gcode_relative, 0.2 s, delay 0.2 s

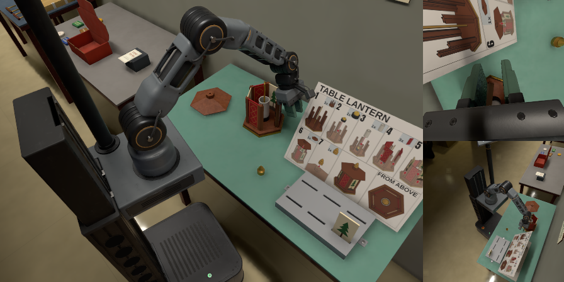R 573 -76 981, 8 -33 -94, -97 -22 0, 24. Base. Camera -14 -669 1754, 26 62 -74, 86 -49 -11

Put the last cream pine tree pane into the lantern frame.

G91 G1 X-14.0 Y-43.5 Z-2.5 A0.0 B0.0 C0.0 S28.0
